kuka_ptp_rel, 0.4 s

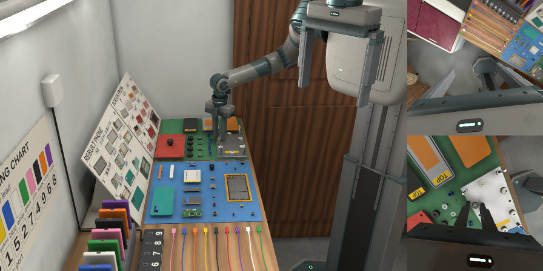R joints -50 37 36 111 -129 80 -29, 147 -613 28, 0 0 -100, -28 96 0, 30. L joints 116 37 -88 112 -64 98 -103, 500 152 562, 0 0 -100, 0 -100 0, 128. Torso joints 938. Base. Camera 1152 577 843, -54 -70 -46, -79 62 -2

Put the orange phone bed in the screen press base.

R: PTP_REL {A1 -3.63, A2 -0.24, A3 7.70, A4 4.79, A5 3.91, A6 4.99, A7 -8.67}
L: PTP_REL {A1 -0.05, A2 0.06, A3 -0.02, A4 0.11, A5 -0.05, A6 -0.06, A7 0.03}
